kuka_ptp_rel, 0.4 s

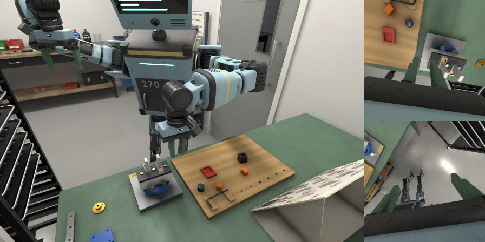R joints 137 47 -83 98 117 -115 58, 410 -257 409, 0 0 -100, 0 -100 0, 110. L joints 115 34 -96 87 -83 89 -91, 533 186 176, 0 -1 -100, 59 -80 1, 26. Torso joints 480. Base. Camera 1008 296 603, -83 -16 -53, -19 98 0

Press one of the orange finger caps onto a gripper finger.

R: PTP_REL {A1 0.02, A2 -0.05, A3 0.01, A4 -0.02, A5 0.01, A6 -0.01, A7 0.03}
L: PTP_REL {A1 -1.38, A2 13.83, A3 -2.14, A4 9.98, A5 -2.93, A6 -2.22, A7 -3.58}
